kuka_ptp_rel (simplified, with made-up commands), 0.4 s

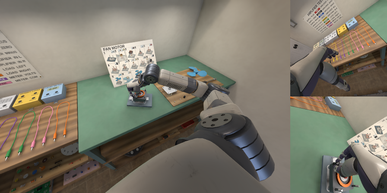R joints 36 61 -35 123 58 -70 24, 506 -243 81, 3 2 -100, 91 41 4, 2, tips 16 34 124, 16 56 126, 7 45 63, -10 43 56, -22 42 51. L joints 89 97 -51 127 94 -89 31, 380 400 304, 0 0 -100, -100 0 0, 96, tips 15 12 123, 21 -106 124, 4 -106 125, -13 -107 122, -28 -104 102. Torso joints 619. Base. Camera 115 -47 531, 55 -40 -73, -59 -81 0

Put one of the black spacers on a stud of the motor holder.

R: PTP_REL {A1 -0.06, A2 0.01, A3 -0.02, A4 -0.02, A5 -0.04, A6 0.07, A7 -0.01}
R: GRIP(6.8)
R: SET_thumb({thumb_x -2.2, thumb_y -16.0, thumb_z 3.1})
R: SET_index({index_x -3.2, index_y 14.5, index_z 4.4})
